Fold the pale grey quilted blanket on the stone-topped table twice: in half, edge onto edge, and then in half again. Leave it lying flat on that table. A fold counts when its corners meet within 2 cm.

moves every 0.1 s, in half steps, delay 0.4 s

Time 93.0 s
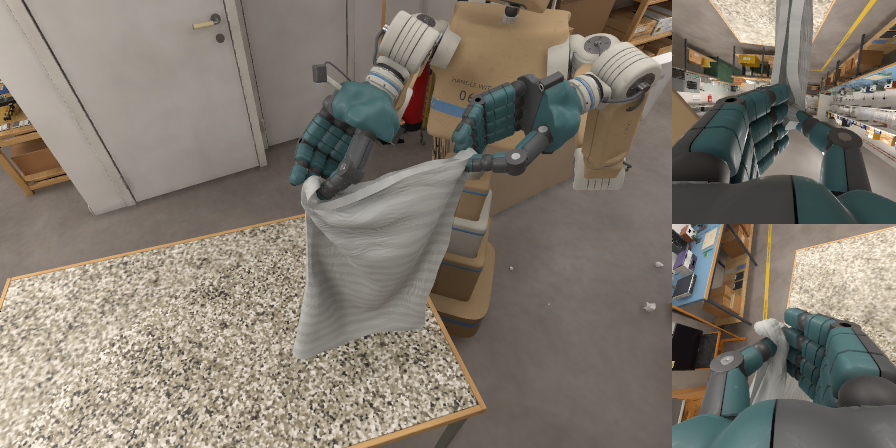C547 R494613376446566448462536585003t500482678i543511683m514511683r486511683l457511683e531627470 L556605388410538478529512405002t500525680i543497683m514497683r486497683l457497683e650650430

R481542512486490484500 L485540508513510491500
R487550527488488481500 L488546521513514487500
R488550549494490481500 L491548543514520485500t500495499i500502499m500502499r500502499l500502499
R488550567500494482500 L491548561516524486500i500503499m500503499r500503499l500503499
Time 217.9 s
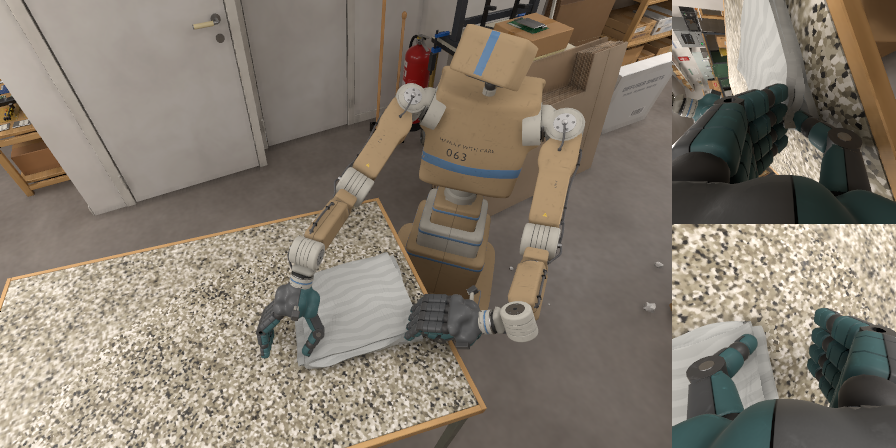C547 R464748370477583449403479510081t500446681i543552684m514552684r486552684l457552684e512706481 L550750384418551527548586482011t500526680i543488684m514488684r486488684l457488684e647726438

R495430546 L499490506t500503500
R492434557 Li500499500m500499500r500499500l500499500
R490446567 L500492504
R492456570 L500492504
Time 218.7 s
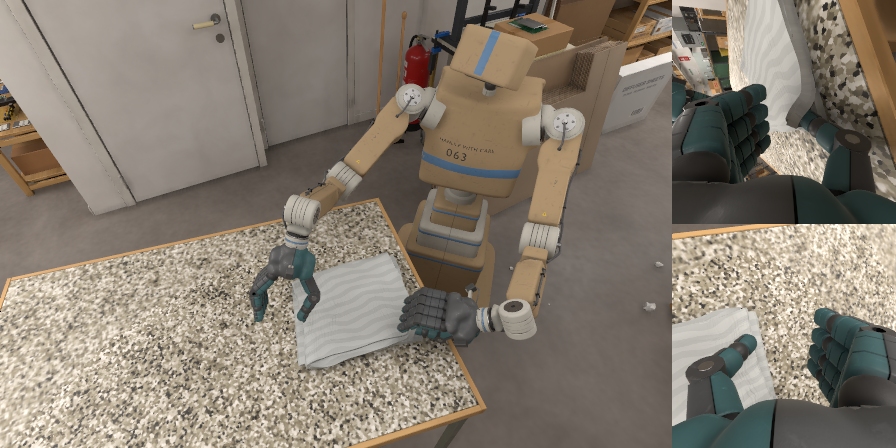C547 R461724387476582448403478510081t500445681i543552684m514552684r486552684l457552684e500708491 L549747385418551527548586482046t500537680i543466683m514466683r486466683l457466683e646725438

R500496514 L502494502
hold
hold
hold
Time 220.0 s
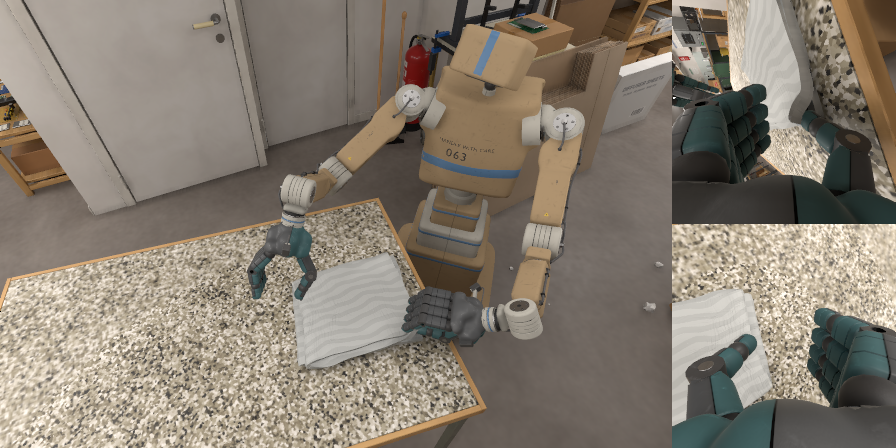C547 R460721397477583449403479510081t500445681i543552684m514552684r486552684l457552684e495710499 L554746383418551527548586482046t500537680i543466683m514466683r486466683l457466683e650725437

L562450483
L552436486
L542430489
L531434493
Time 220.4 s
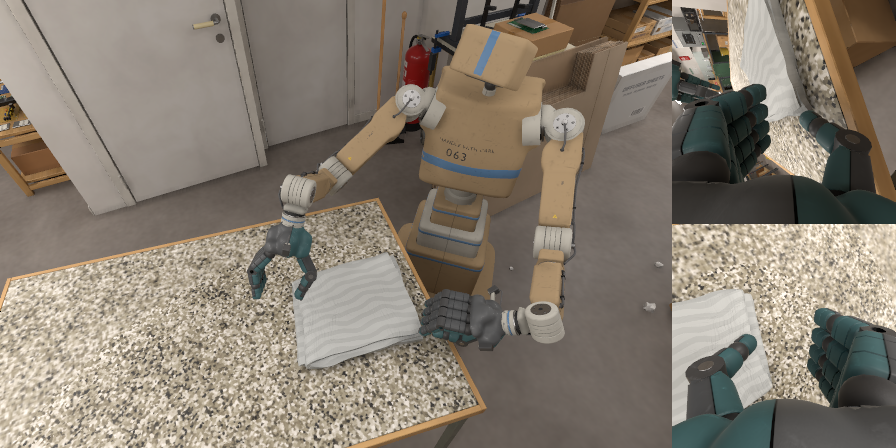C547 R460721397477583449403479510081t500445681i543552684m514552684r486552684l457552684e495710499 L566743379418551527548586482046t500537680i543466683m514466683r486466683l457466683e659725434

L523442496
L512464499
hold
hold
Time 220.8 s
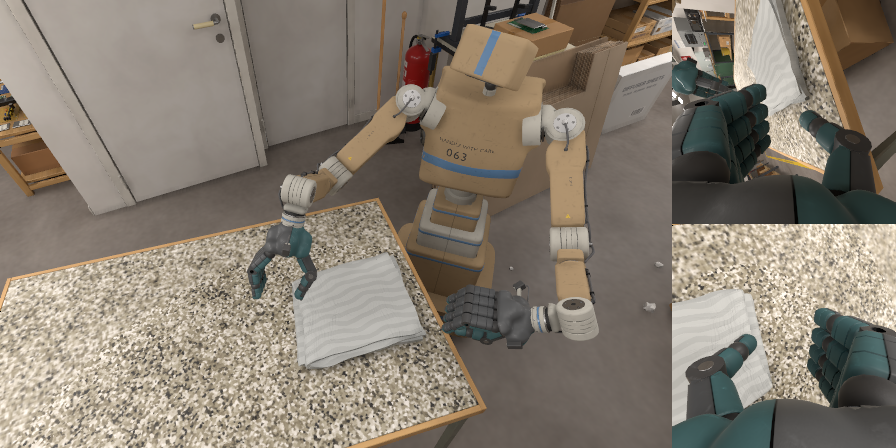C547 R460721397477583449403479510081t500445681i543552684m514552684r486552684l457552684e495710499 L576732376418551526548586482046t500537680i543466683m514466683r486466683l457466683e664721431

hold
hold
R511498489
R521502474498500502500
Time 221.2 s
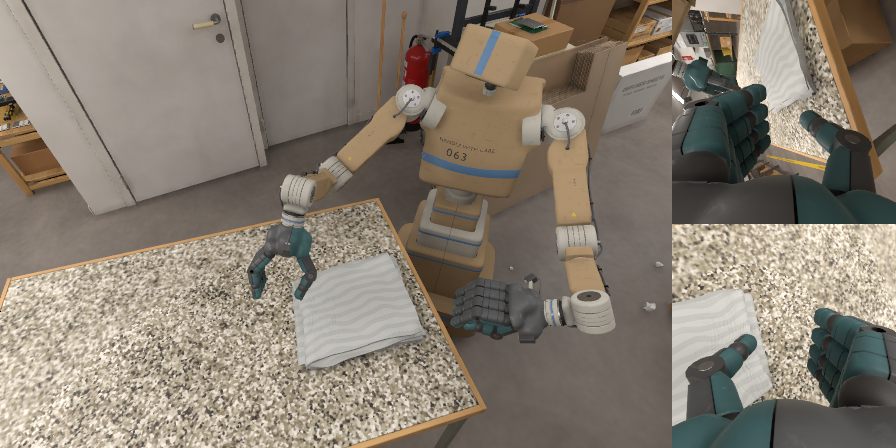C547 R459722397477583449403479510081t500445681i543552684m514552684r486552684l457552684e495710499 L578724375418551527548586482046t500537680i543466683m514466683r486466683l457466683e666717429

R530508461498500504500
R538514452497500506500 L504496502
R545522439497500506500
R550528431497500506500
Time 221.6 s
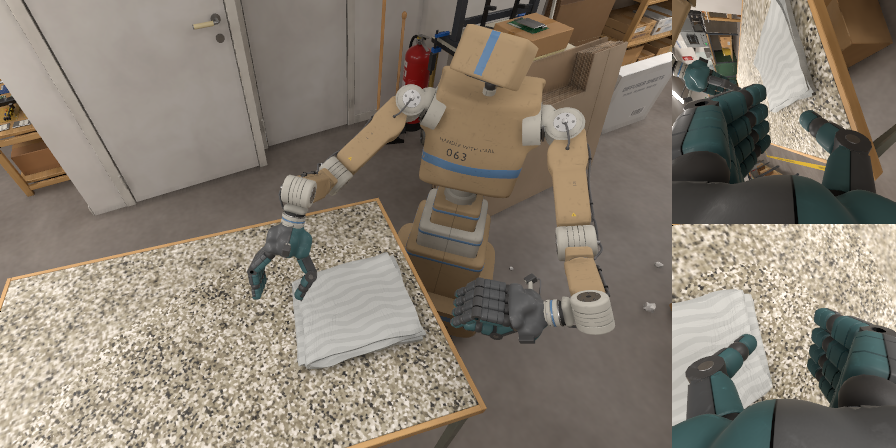C547 R461722395477582448403479510081t500445681i543552684m514552684r486552684l457552684e497710496 L578724375418551527548586482046t500537680i543466683m514466683r486466683l457466683e666717429

R550536431497500506500
R548542433495502508500
R541548442
R531548453495500506500
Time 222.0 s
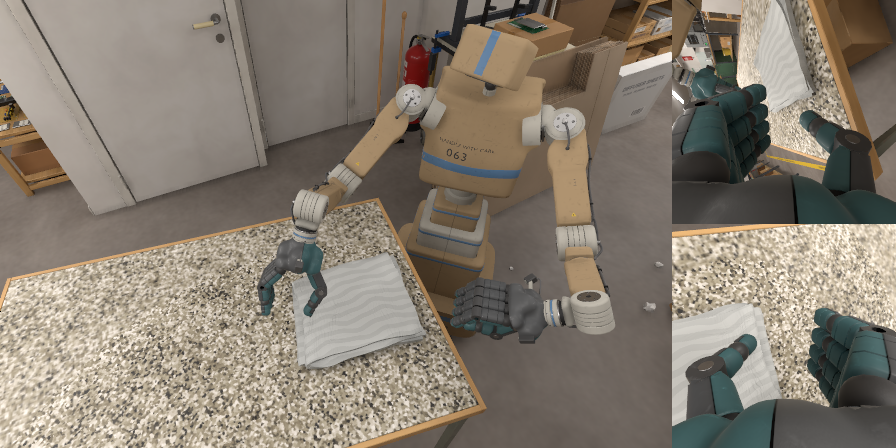C547 R469727382474581447404476510081t500445681i543552684m514552684r486552684l457552684e507712487 L578724375418551527548586482046t500537680i543466683m514466683r486466683l457466683e666717429

R520544468
R514540479498500504500
R507526489498500504500
R505516494
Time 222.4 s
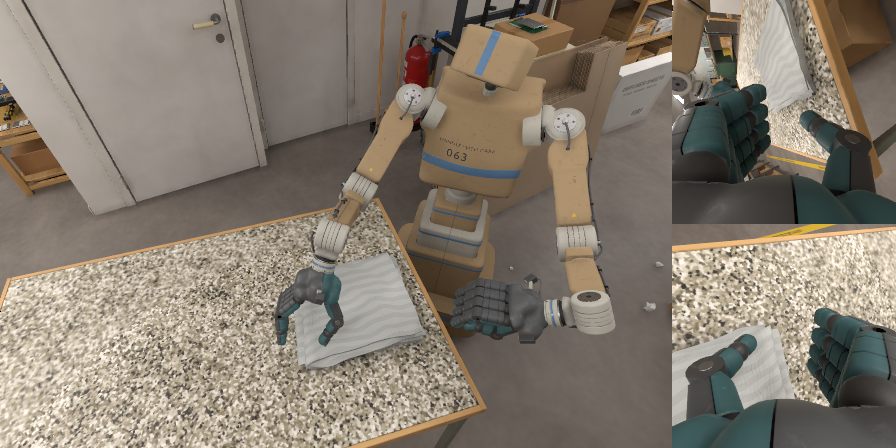C547 R478737368471579446405472511081t500445681i543552684m514552684r486552684l457552684e518713480 L578724375418551527548586483046t500537680i543466683m514466683r486466683l457466683e666717429

R502506500
hold
hold
R502506504
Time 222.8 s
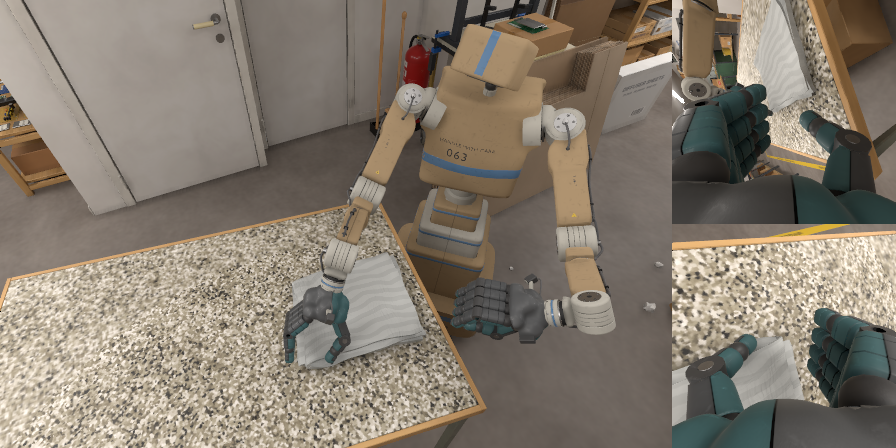C547 R480745363468577445405469512081t500445681i543552684m514552684r486552684l457552684e522713478 L579724375418551527548586483046t500537680i543466683m514466683r486466683l457466683e666717429

R501516506
R501520506
R500516504
R502512504
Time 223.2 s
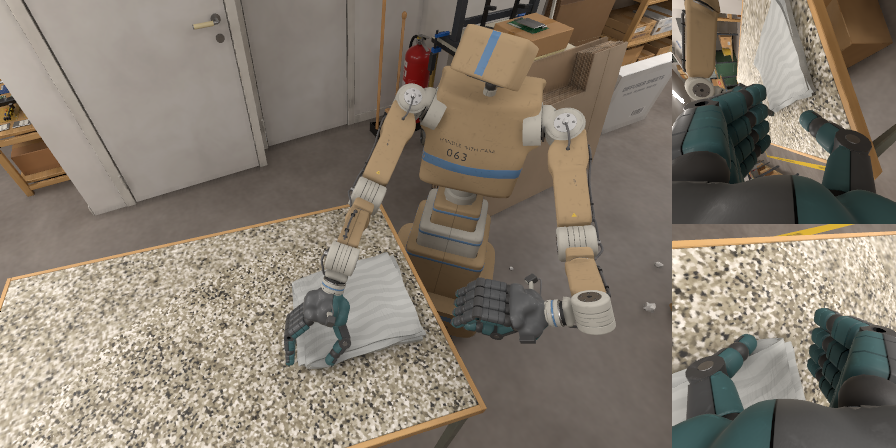C547 R480746363468577445405470512081t500445681i543552684m514552684r486552684l457552684e522714478 L579724375418551527548586483046t500537680i543466683m514466683r486466683l457466683e666717429

R501508506
R502504504
hold
hold
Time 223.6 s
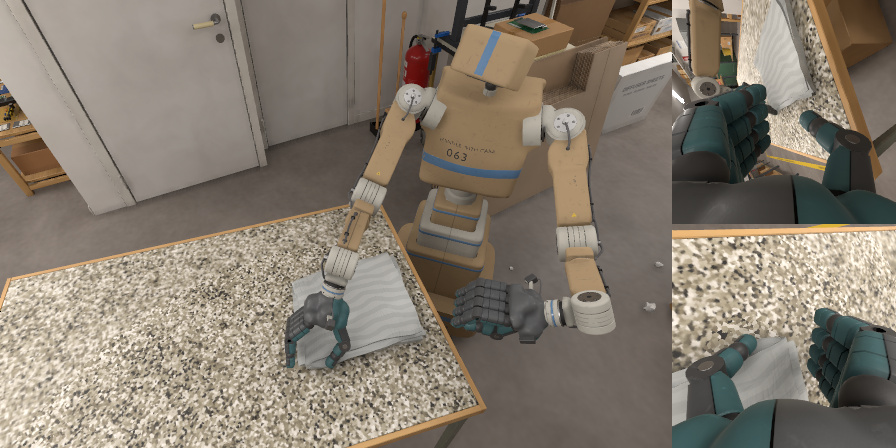C547 R480751363468577445405470512081t500445681i543552684m514552684r486552684l457552684e522716479 L578724375418551527548586483046t500537680i543466683m514466683r486466683l457466683e666717429

R502496504
hold
hold
hold
hold
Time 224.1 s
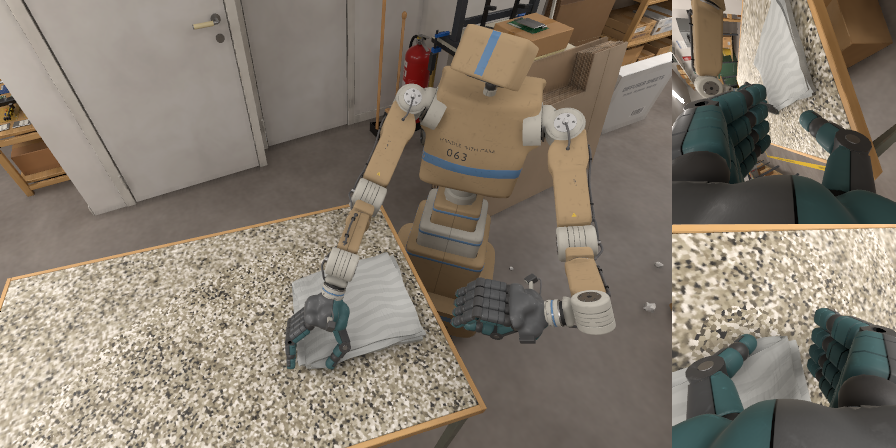C547 R480752363468577445405470512081t500445681i543552684m514552684r486552684l457552684e523716479 L578724375418551527548586483046t500537680i543466683m514466683r486466683l457466683e666717429

R500496504
Rt500499499
R500496504
hold
Rt500499500
hold
R502498504
R502500504
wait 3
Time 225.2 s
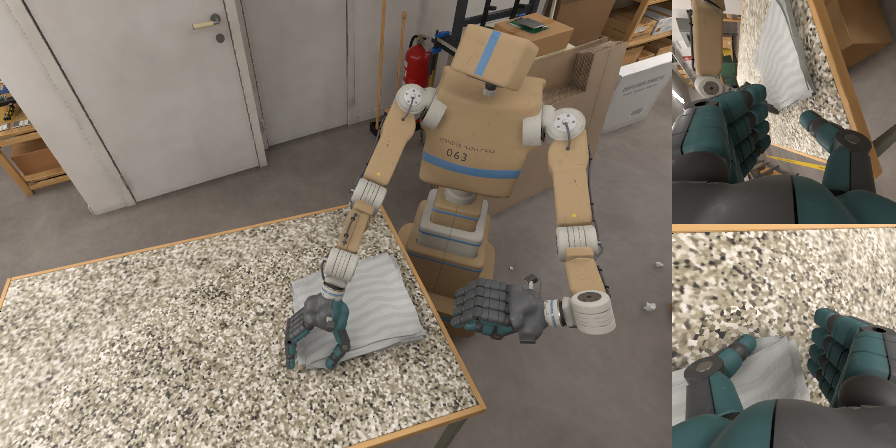C547 R480752363468577445405470512082t500444680i543552684m514552684r486552684l457552684e522716479 L578724375418551527548586483046t500537680i543466683m514466683r486466683l457466683e666717429

Rt500500501
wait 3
R498498504
R496498502
R494498501
R494498501
R494498503
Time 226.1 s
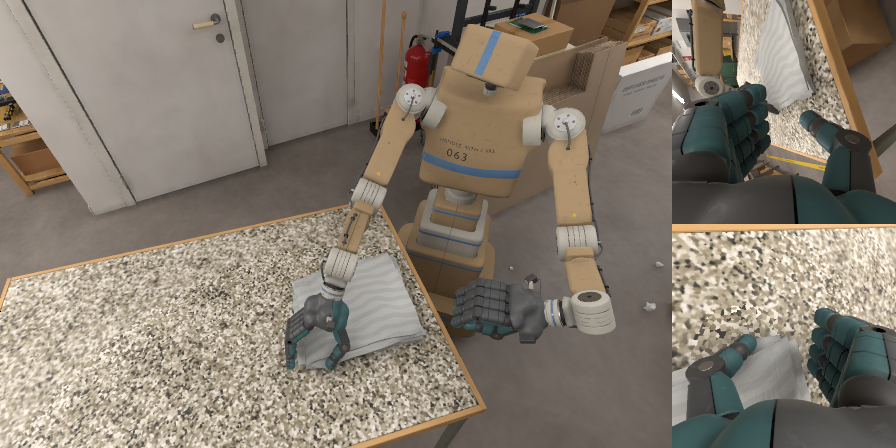C547 R480753363469577445405470512082t500444681i543552684m514552684r486552684l457552684e522716479 L579724375418551527548586483046t500537680i543466683m514466683r486466683l457466683e666717429

R494498503t500500499
R494498501t500501499
R496498502
hold
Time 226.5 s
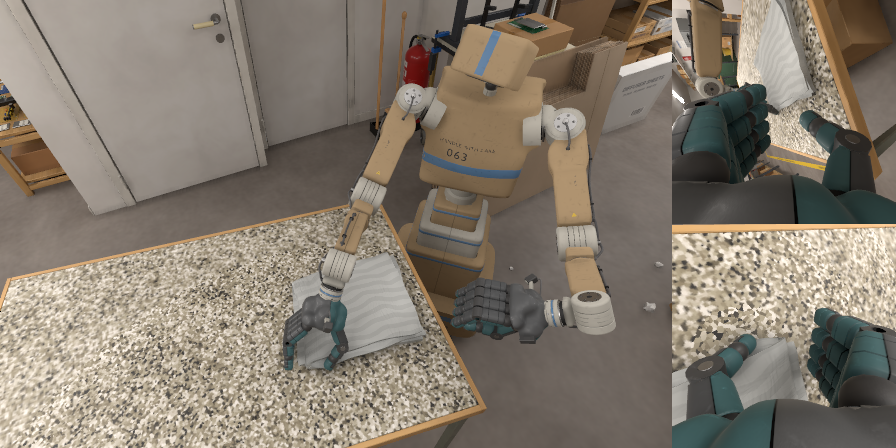C547 R478753362469577445405470511082t500444681i543552684m514552684r486552684l457552684e522714478 L579724375418551527548586483046t500537680i543466683m514466683r486466683l457466683e666717429

hold
hold
hold
R501498506
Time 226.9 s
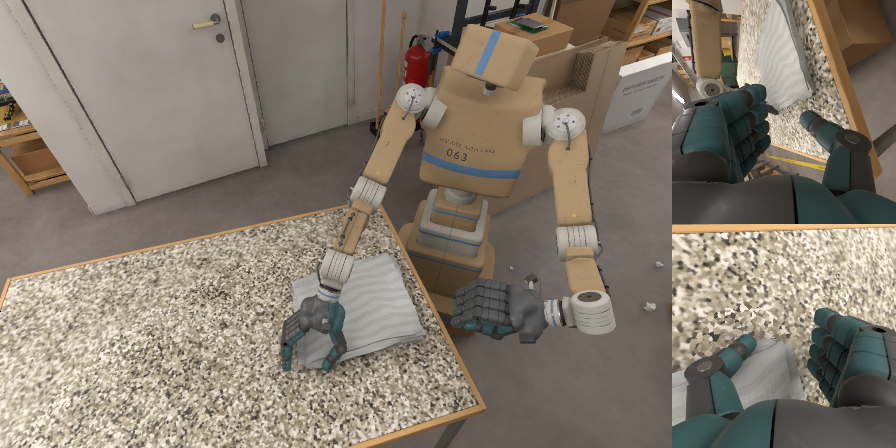C547 R477753362469577445405470512081t500445680i543552684m514552684r486552684l457552684e522713478 L578724375418551527548586483046t500537680i543466683m514466683r486466683l457466683e666717429

R499498506
R498498504t500500501
R496498504
R493498505
R493500505
R493500505
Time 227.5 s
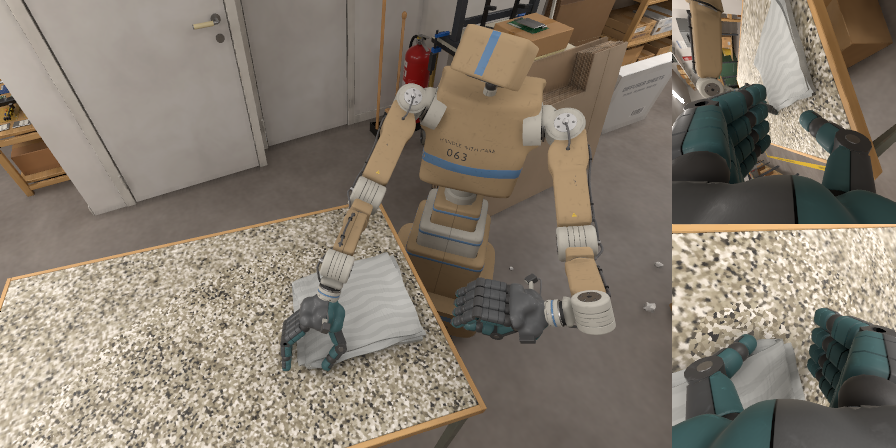C547 R477753362469577445405470512081t500445680i543552684m514552684r486552684l457552684e521713478 L579724375418551527548586482046t500537680i543466683m514466683r486466683l457466683e666717429

R491500505
R492498503
hold
hold
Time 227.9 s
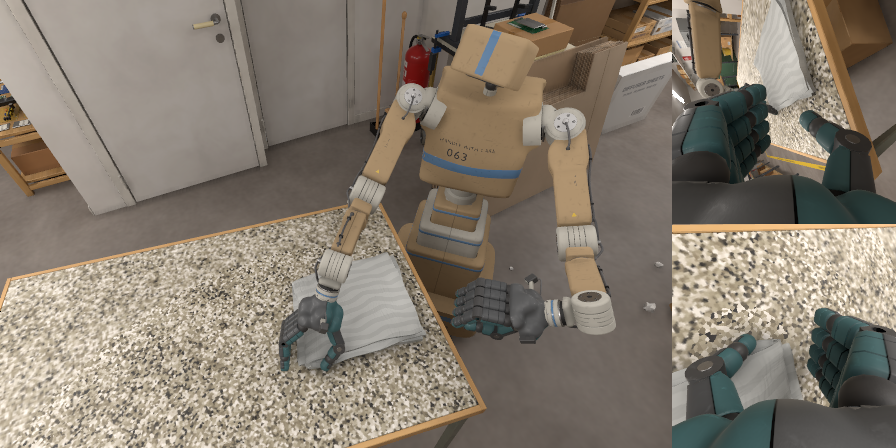C547 R476753362469577445405470511082t500444681i543552684m514552684r486552684l457552684e521712478 L579724375418551527548586483046t500537680i543466683m514466683r486466683l457466683e666717429

Rt500502500
hold
R499500506
hold
R499502508
hold
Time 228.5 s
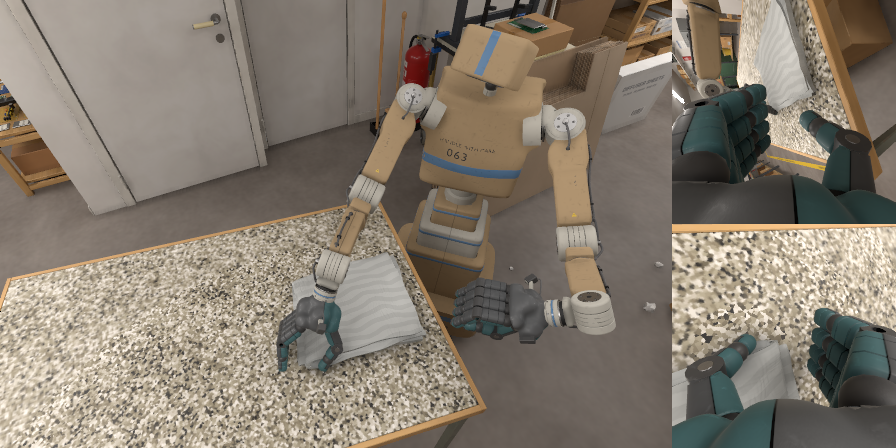C547 R475753362469577445405470512082t500444681i543552684m514552684r486552684l457552684e521711477 L578724375418551527548586482046t500537680i543466683m514466683r486466683l457466683e666717429

R499504508
hold
R499504508
R497504508
R495506508
R493506507
R491504507
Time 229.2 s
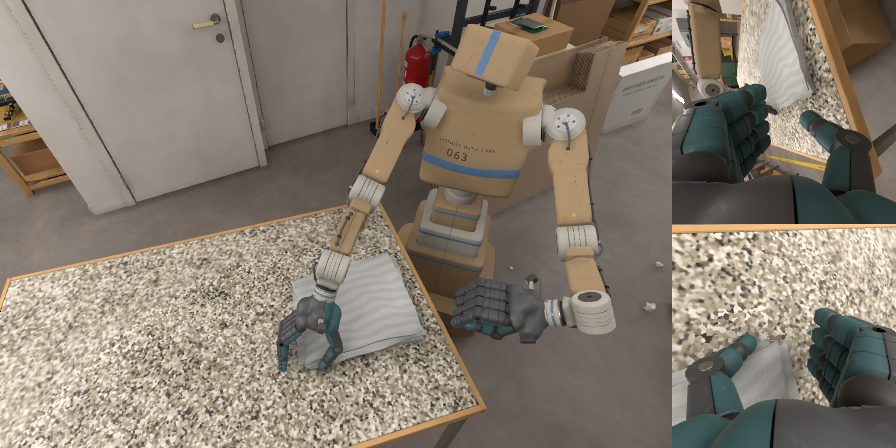C547 R475753362469577444405470512081t500445680i543552684m514552684r486552684l457552684e521712478 L579724375418551527548586483046t500537680i543466683m514466683r486466683l457466683e666717429

R489504507
R489506507
R491506507
R491504507t500500499
hold
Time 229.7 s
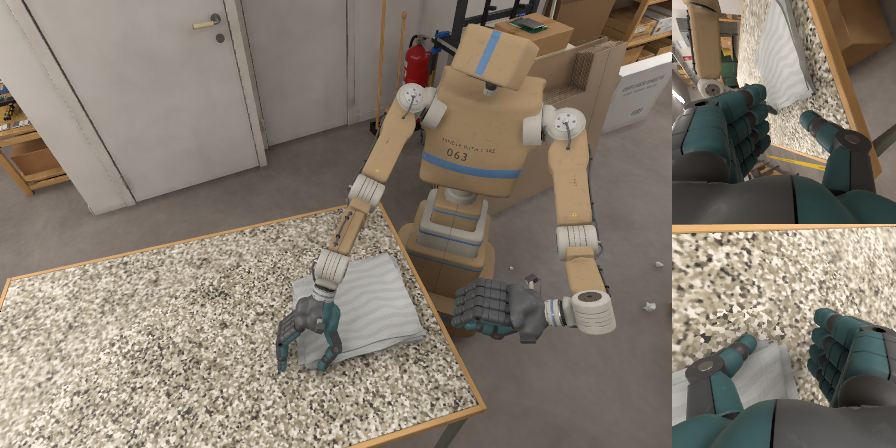C547 R474753362470577444405471512081t500445680i543552684m514552684r486552684l457552684e520711478 L579724375418551527548586483046t500537680i543466683m514466683r486466683l457466683e666717429

R495504508
hold
Rt500501501
hold
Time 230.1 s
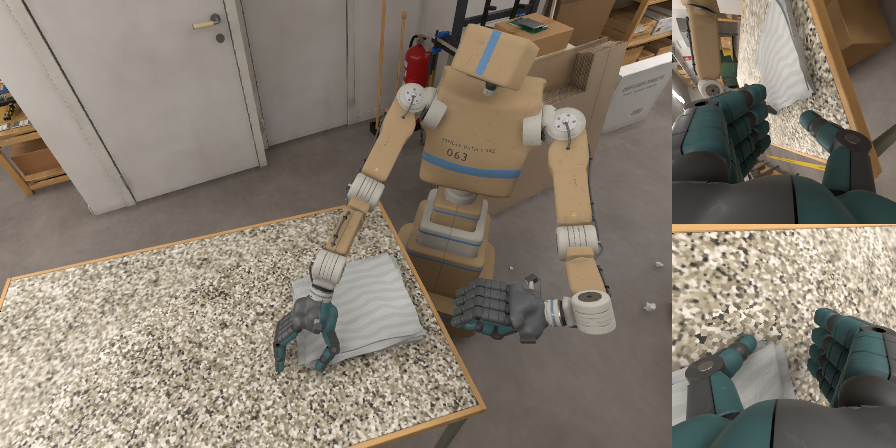C547 R473753361470577444405471512082t500445680i543552684m514552684r486552684l457552684e520710477 L579724375418551527548586483046t500537680i543466683m514466683r486466683l457466683e666717429

R499494508
R499484508
R507470507
R519460508
R533466514
R540478517
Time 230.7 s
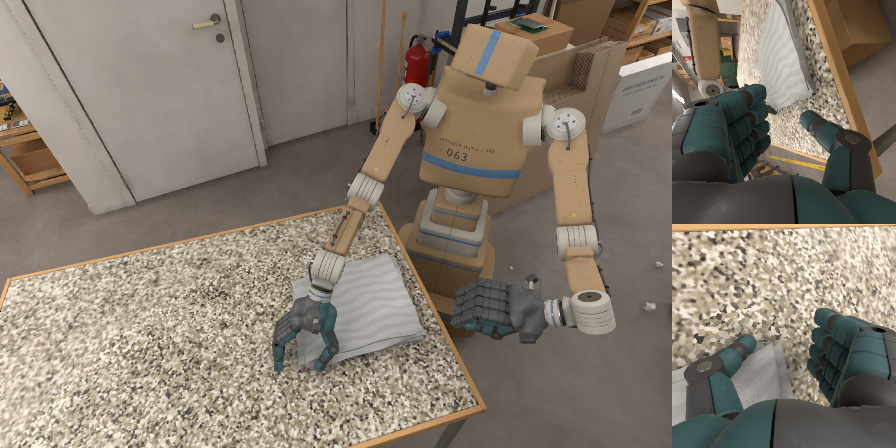C547 R472753362469578445405471512082t500444680i543552684m514552684r486552684l457552684e519710477 L578724375418551527548586483046t500537680i543466683m514466683r486466683l457466683e666717429

R529490511
R511496505t500499500
hold
hold
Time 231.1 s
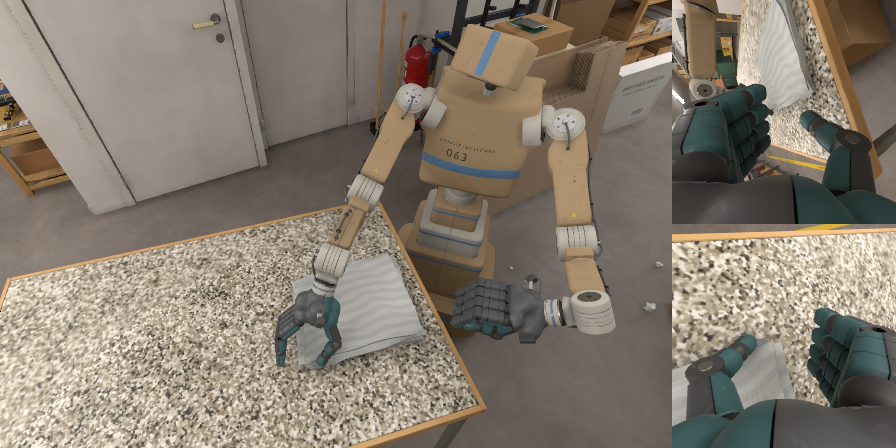C547 R477746364468577445405470512081t500445680i543552684m514552684r486552684l457552684e520714479 L579724375418551527548586482046t500537680i543466683m514466683r486466683l457466683e666717429

hold
R498496504
R494500503
R492502503
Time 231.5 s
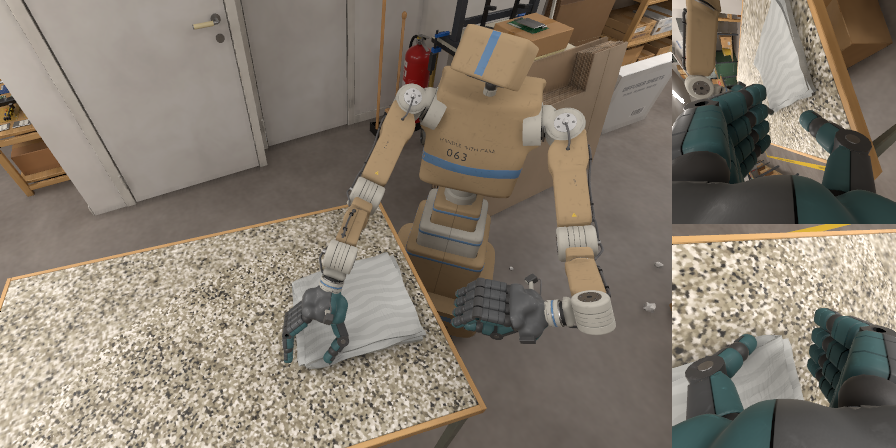C547 R479746364468577445405470512081t500445680i543552684m514552684r486552684l457552684e521715479 L579724375418551527548586483046t500537680i543466683m514466683r486466683l457466683e666717429

R491502505
R491500505
R492504503
R494504501
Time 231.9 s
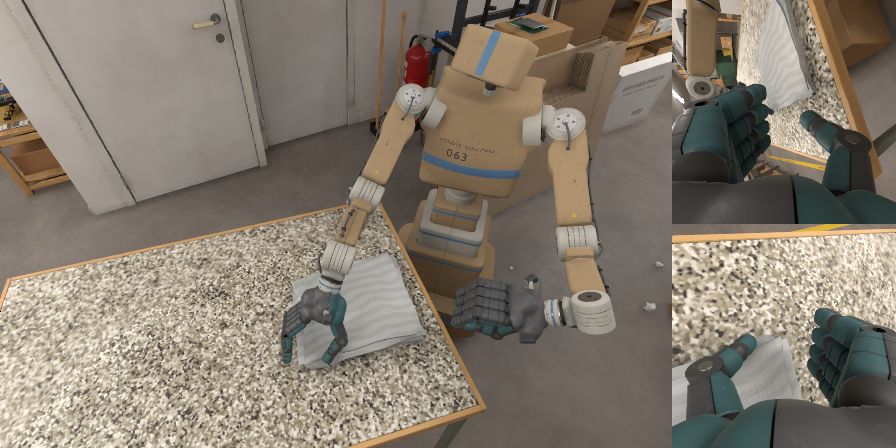C547 R478747364468577445405470512081t500445680i543552684m514552684r486552684l457552684e520714479 L578724375418551527548586482046t500537680i543466683m514466683r486466683l457466683e666717429

R496506504
R500506504
R502508504
R504508504
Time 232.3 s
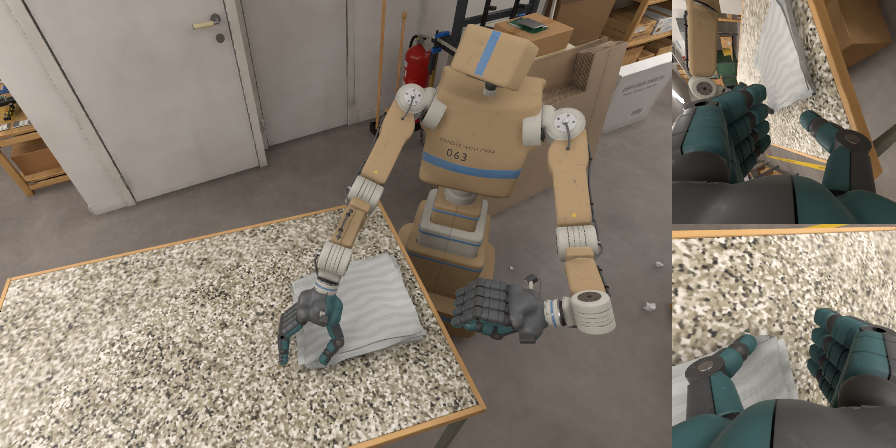C547 R475748364468577445405470512081t500445680i543552684m514552684r486552684l457552684e520713479 L578724375418551527548586483046t500537680i543466683m514466683r486466683l457466683e666717429

R502508504
R502506504
R502506504
R502508504
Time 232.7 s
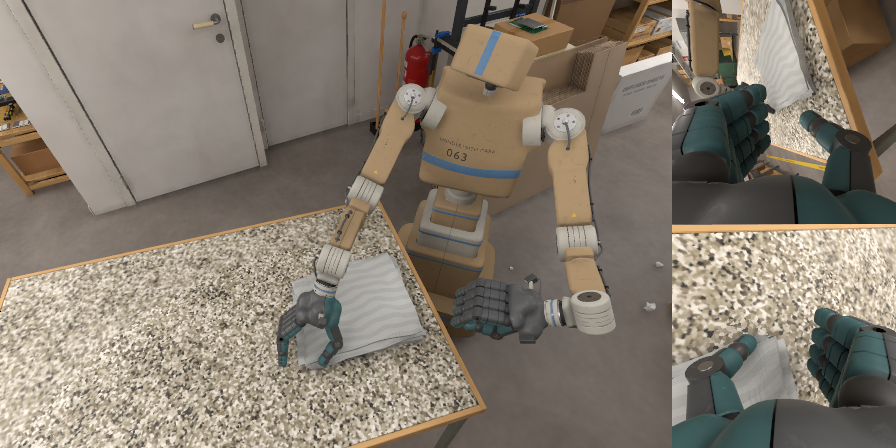C547 R475751364468577445405470512081t500445680i543552684m514552684r486552684l457552684e520714479 L578724375418551527548586483046t500537680i543466683m514466683r486466683l457466683e666717429

R502496504
hold
hold
L502496504
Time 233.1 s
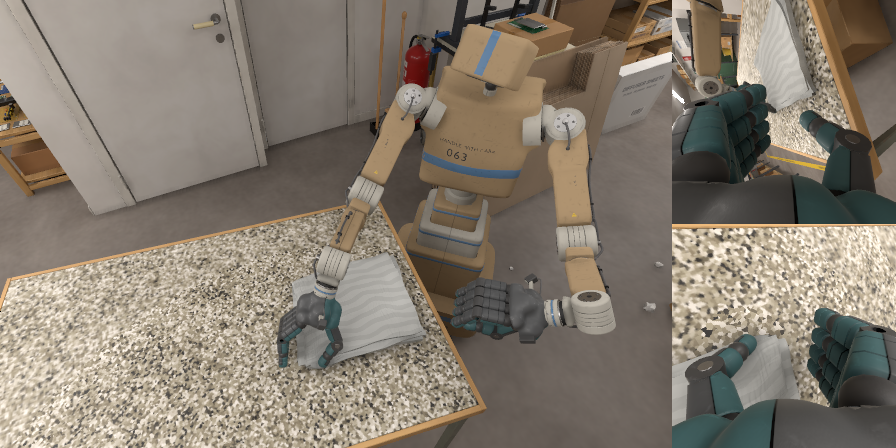C547 R475752364469577445405470512081t500445680i543552684m514552684r486552684l457552684e520714480 L579724375418551527548586482046t500537680i543466683m514466683r486466683l457466683e666717429

hold
hold
hold
R500498504
R496498504
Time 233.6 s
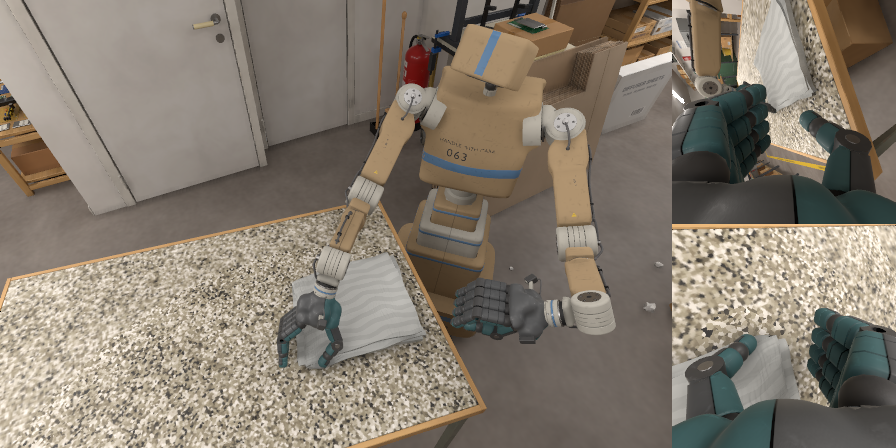C547 R475752364469577445405470512081t500445680i543552684m514552684r486552684l457552684e520714479 L579724375418551527548586482046t500537680i543466683m514466683r486466683l457466683e666717429

R494498503
R492498503t500499500
R492498503
R492498503
R494498503
hold
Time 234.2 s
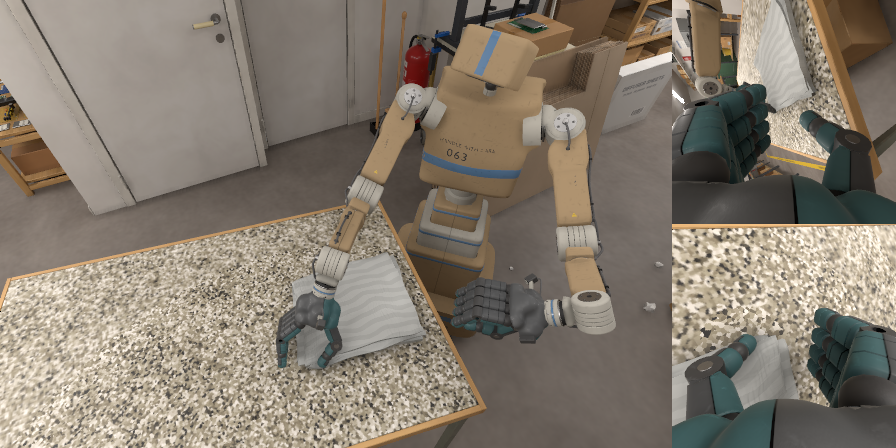C547 R474752364469577445405470512082t500444680i543552684m514552684r486552684l457552684e520714479 L579724375418551527548586483046t500537680i543466683m514466683r486466683l457466683e666717429

Rt500501500
hold
hold
R495496506t500502500
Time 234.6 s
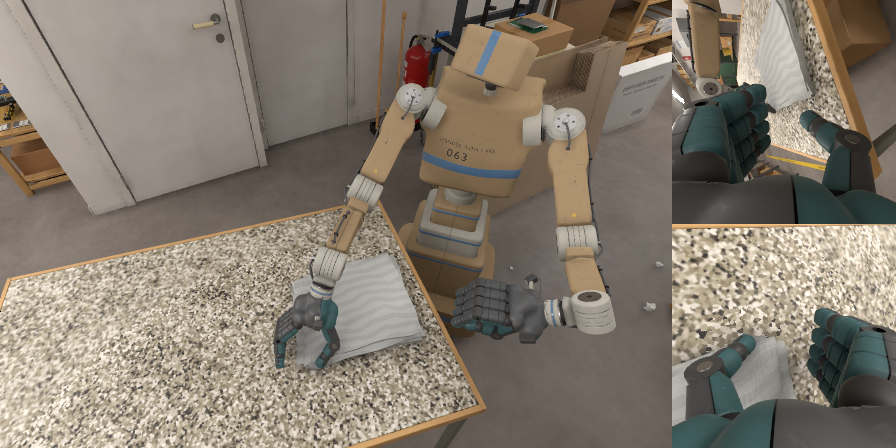C547 R473752363469578445405470511083t500443680i543552684m514552684r486552684l457552684e519712479 L579724375418551527548586483046t500537680i543466683m514466683r486466683l457466683e666717429

R491496505
R487498505
R487496505
R489496505t500502501
R489498505t500503501
hold
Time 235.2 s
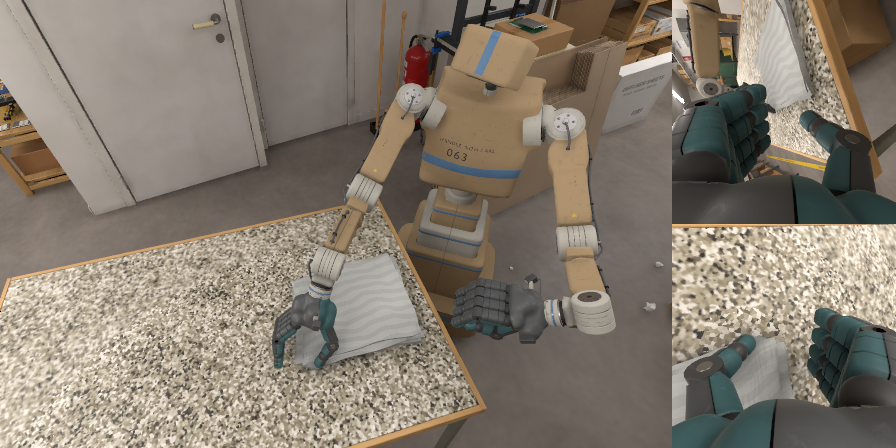C547 R471752363469578445405470511083t500444680i543552684m514552684r486552684l457552684e518711479 L579724375418551527548586482046t500537680i543466683m514466683r486466683l457466683e666717429

hold
hold
Rt500502500
R502492504
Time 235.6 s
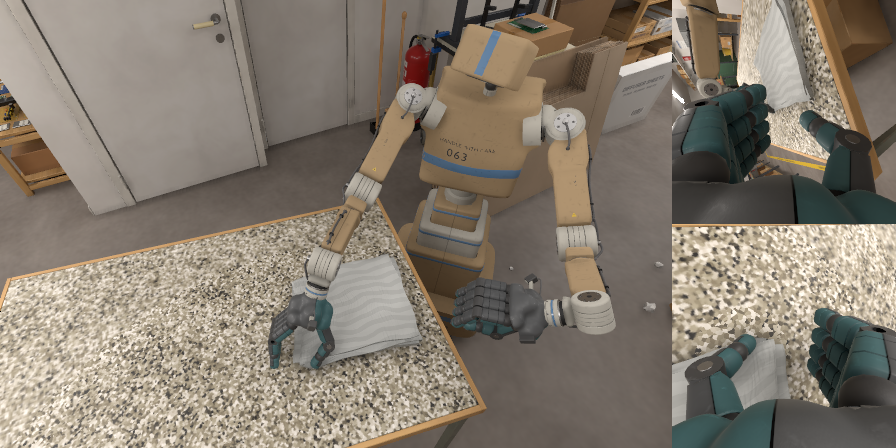C547 R469752363469578445405470511082t500444681i543552684m514552684r486552684l457552684e518710478 L579724375418551527548586482046t500537680i543466683m514466683r486466683l457466683e666717429

R502486504
R502474504
R506462505t500501500
R511454507t500499500
R521458512
R521472514
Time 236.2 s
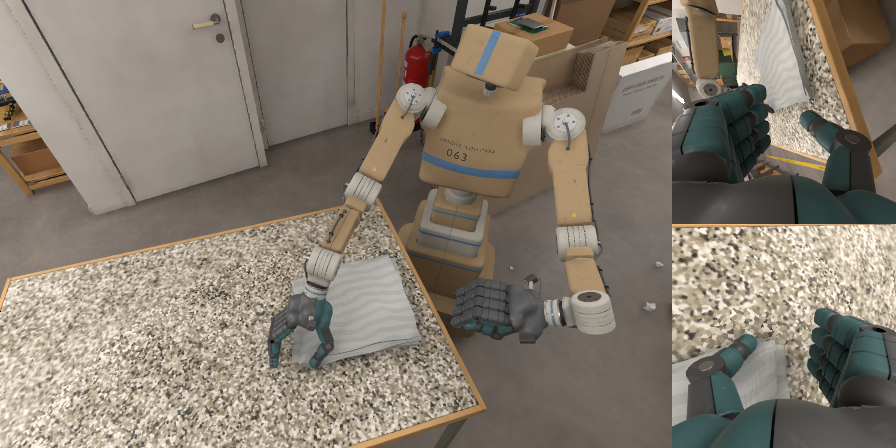C547 R469751363469578445405470512081t500446681i543552684m514552684r486552684l457552684e518709478 L578724375418551527548586483046t500537680i543466683m514466683r486466683l457466683e666717429

R513486510
R504496504
hold
hold
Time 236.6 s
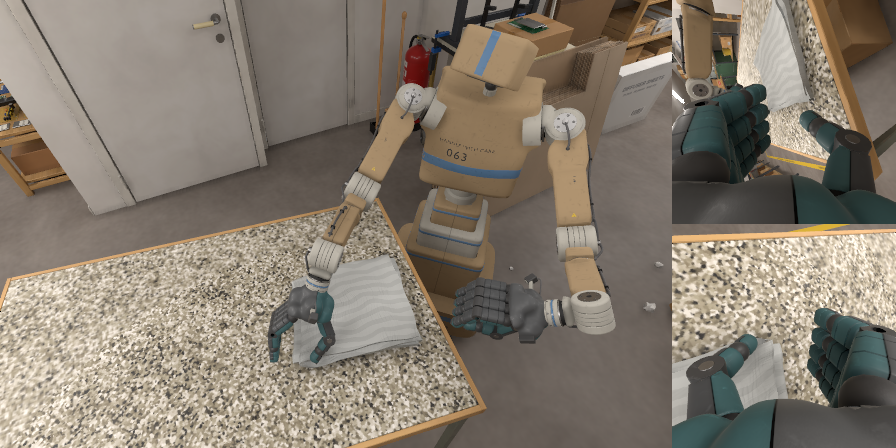C547 R471743364468577445405469512080t500446681i543552684m514552684r486552684l457552684e517710479 L578724375418551527548586482046t500537680i543466683m514466683r486466683l457466683e666717429

R501480506 L512510503499494506500
R501462512 L524524505501486512500
R500446520 L536538506502480516500
R499440528 L538542504502478520500
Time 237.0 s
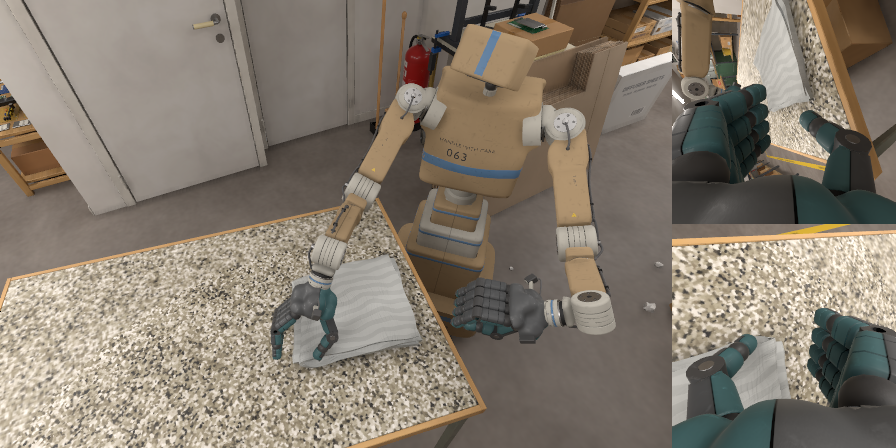C547 R472742365468577445405470512081t500445681i543552684m514552684r486552684l457552684e517711479 L579724375418551527548586483046t500537680i543466683m514466683r486466683l457466683e666717429

R494440538 L540548504502474522500
R493444544 L540550504501472524500
R492448549 L530552503503472525500
R492456551 L518552500503474525500
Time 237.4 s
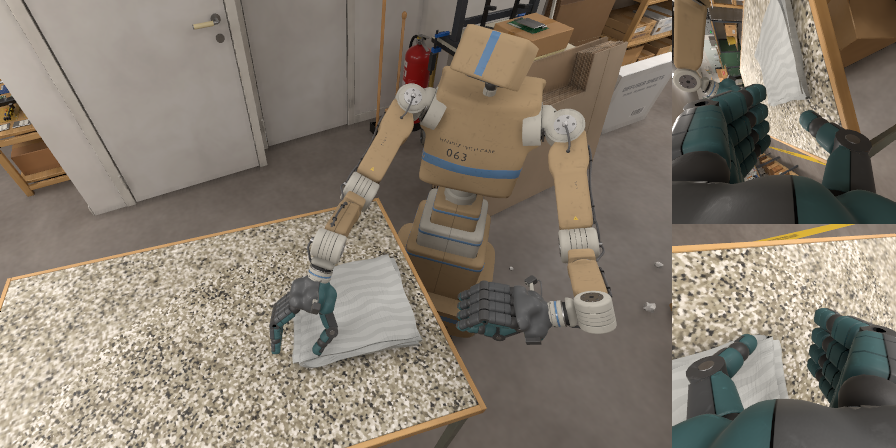C547 R472736367468577445405470512081t500445681i543552684m514552684r486552684l457552684e516710480 L583729375413545519543589487046t500537680i543466683m514466683r486466683l457466683e674726434

R491466547 L508550497501476524500
R491472541 L504546496502476520500
R494480534 L502538496502478516500
R497484524 L500528498500482514500
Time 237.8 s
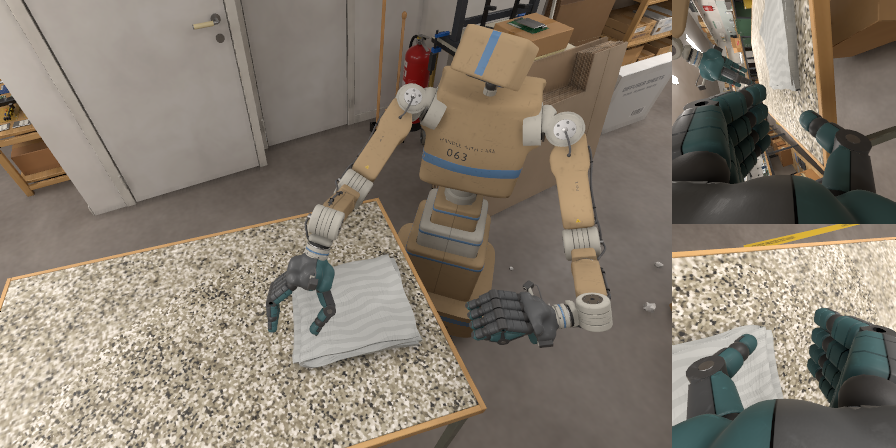C547 R471723377468577445406469512081t500445681i543552684m514552684r486552684l457552684e509711486 L591742375404527499527596497046t500537680i543466683m514466683r486466683l457466683e688744451

R499492512 L502516500499490508500
hold
hold
hold
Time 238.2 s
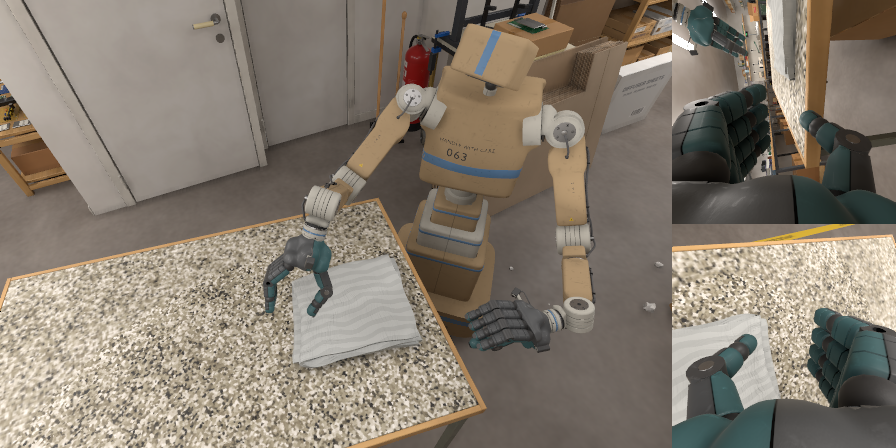C547 R469718385468577445405469512081t500445681i543552684m514552684r486552684l457552684e505712490 L592751373402513483513599502046t500537680i543466683m514466683r486466683l457466683e688752462

hold
hold
L498494502
hold
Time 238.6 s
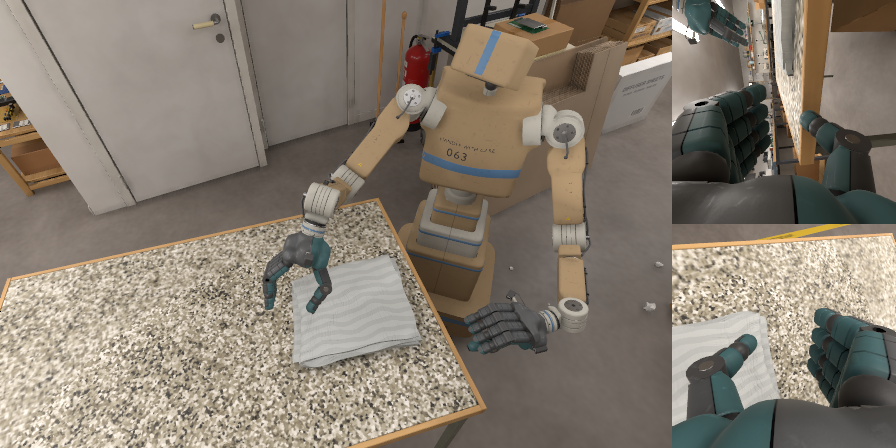C547 R469718386468577445405470512081t500445681i543552684m514552684r486552684l457552684e504712490 L592753373403511480511599502046t500537680i543466683m514466683r486466683l457466683e688752463

hold
hold
R506512479494500499500
R512528451490500497500
R515546437488500497500
